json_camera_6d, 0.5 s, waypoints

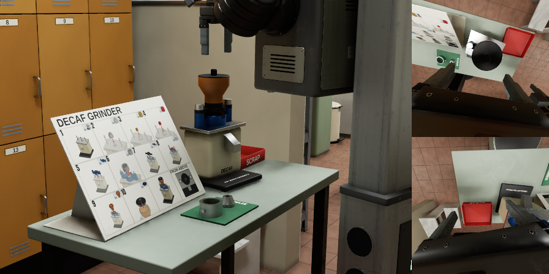R 218 -157 1860, 0 98 21, -37 19 -91, 110. L 31 -250 1718, 0 98 21, 55 -17 82, 110. Base. Camera 510, 0 -98 -21
{"right": {"position": [0.218, -0.157, 1.860], "rotation": [0.929, 0.081, -0.361, -0.370, 0.194, -0.908], "gripper": 0.110}, "left": {"position": [0.031, -0.250, 1.718], "rotation": [-0.836, -0.118, 0.535, 0.548, -0.173, 0.818], "gripper": 0.110}, "base": [0.000, 0.000, 0.000]}

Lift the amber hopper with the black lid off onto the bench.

{"right": {"position": [0.217, -0.157, 1.861], "rotation": [0.929, 0.080, -0.362, -0.371, 0.193, -0.909], "gripper": 0.110}, "left": {"position": [0.023, -0.199, 1.753], "rotation": [-0.998, -0.012, 0.058, 0.060, -0.214, 0.975], "gripper": 0.110}, "base": [0.000, 0.000, 0.000]}
